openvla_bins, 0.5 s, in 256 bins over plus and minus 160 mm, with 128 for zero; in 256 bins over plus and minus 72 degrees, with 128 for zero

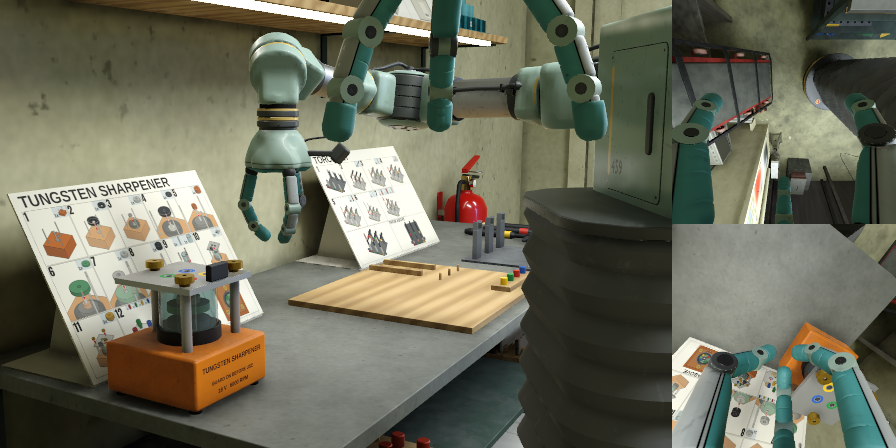R -84 11 1134, -1 99 16, -53 13 -84, 21, tips 0 -19 146, 16 9 146, -16 9 146. L 74 -67 484, 1 99 16, 2 -16 99, 142, tips 0 82 147, 71 -41 147, -71 -41 147. Base. Camera 397, 0 -99 -16

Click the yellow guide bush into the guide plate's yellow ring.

196 132 198 128 111 125 41 128 128 128 128 128 128 128 128 128 128 128 128 128 128 128 255 128 128 128 128 128 128 128 128 128 128 128 128
